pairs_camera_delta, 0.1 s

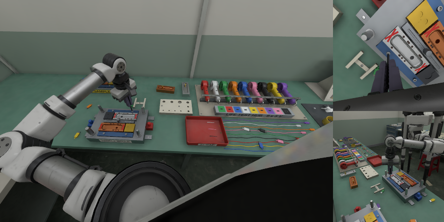R -193 -38 630, 0 62 79, -54 66 -52, 4. Base. Head -22 52. Camera 588, 0 -62 -79

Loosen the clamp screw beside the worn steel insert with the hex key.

position x=+0 y=+2 z=+2 rotation rx=+0.0 ry=+0.0 rz=+0.0 grip=-4 | base forward=+0 left=+0 turn_left=+0.0
